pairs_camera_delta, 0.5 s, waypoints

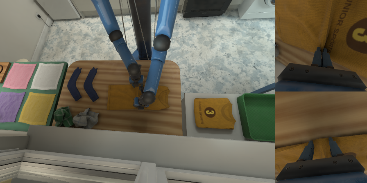R 4 -45 942, 11 38 92, 99 3 -14, 51. L -5 99 888, -29 29 91, 95 16 25, 8. Base. Camera 1028, -12 -32 -94

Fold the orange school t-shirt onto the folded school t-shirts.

R: position x=+1 y=+1 z=+3 rotation rx=+0.0 ry=+0.0 rz=-0.1 grip=-9 | L: position x=+0 y=+0 z=+0 grip=+1 | base forward=+0 left=+0 turn_left=+0.0
